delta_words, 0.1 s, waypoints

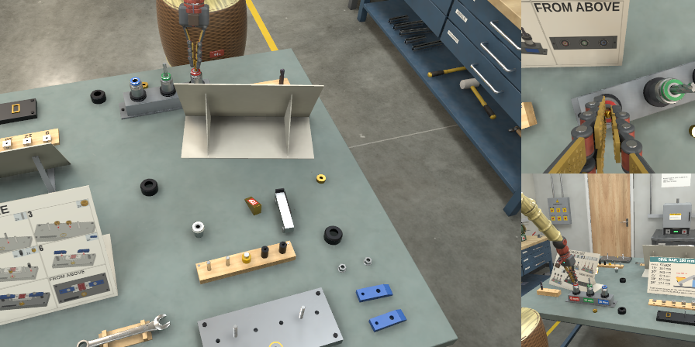R -179 990 1309, -2 95 -31, -100 -3 -4, 6. Base. Camera 1146, 3 76 64, 100 -4 0

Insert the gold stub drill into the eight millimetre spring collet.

R down 2 tipaway 0 open 13 B500499500
